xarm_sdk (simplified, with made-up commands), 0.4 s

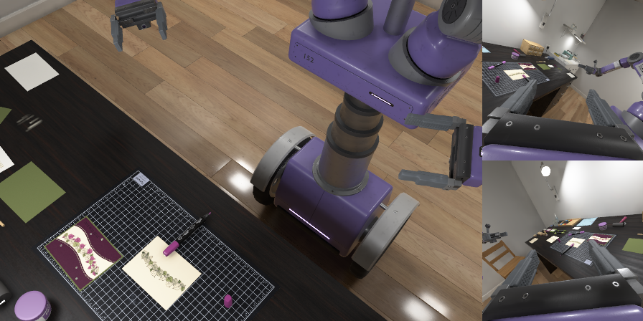R 456 -380 250, 61 79 -9, 76 -61 -21, 94. L 353 232 285, 47 -88 -7, -82 -47 33, 94. Camera 914 329 879, -45 -39 -80, -67 74 2
right.set_servo_cartesian([455.6, -380.1, 250.1, -112.9, -76.7, -15.0])
right.set_gripper_position(850)
left.set_servo_cartesian([353.5, 232.1, 285.1, 102.0, -70.1, 16.9])
left.set_gripper_position(850)

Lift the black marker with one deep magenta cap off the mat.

right.set_servo_cartesian([484.2, -306.7, 223.7, -140.6, -67.6, 3.4])
left.set_servo_cartesian([353.6, 232.2, 285.0, 101.9, -70.0, 17.0])
